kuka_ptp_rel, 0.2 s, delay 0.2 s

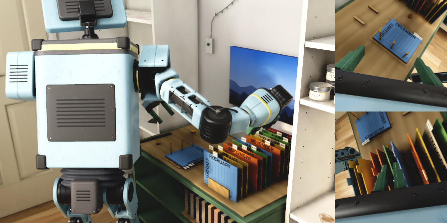R joints -51 33 81 100 -73 96 111, 70 -615 218, 40 41 -82, 49 -85 -18, 12. L joints 82 -6 -85 74 -85 54 -44, 356 -246 176, -30 -65 -70, -91 41 1, 110. Torso joints 477. Base. Camera -1315 -407 817, 94 8 -34, 8 -100 -4

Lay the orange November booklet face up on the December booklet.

R: PTP_REL {A1 0.13, A2 2.32, A3 -0.95, A4 -3.16, A5 -2.54, A6 -1.26, A7 -5.13}
L: PTP_REL {A1 -0.01, A2 -0.02, A3 0.01, A4 -0.05, A5 0.02, A6 0.01, A7 -0.03}
